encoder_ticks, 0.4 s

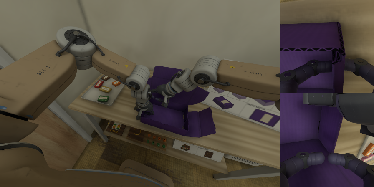R joints 101 1 -103 75 -46 6 75, 479 76 107, 21 51 -84, -13 86 49, 4, tips 0 -12 130, 0 8 131. L joints 105 8 -119 100 -56 -4 90, 417 98 20, 20 -9 -98, 2 100 -8, 4, tips 0 24 131, 0 3 127. Torso joints 427. Base. Head 19 45. Camera 106 27 518, 66 23 -71, 33 -94 0
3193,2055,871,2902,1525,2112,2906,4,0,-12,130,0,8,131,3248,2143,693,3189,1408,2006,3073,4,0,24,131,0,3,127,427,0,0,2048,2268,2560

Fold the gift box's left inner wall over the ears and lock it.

3167,2040,886,2881,1566,2098,2892,0,0,-6,130,0,5,131,3244,2145,692,3189,1412,2003,3071,0,0,8,125,0,23,107,427,0,0,2048,2267,2560
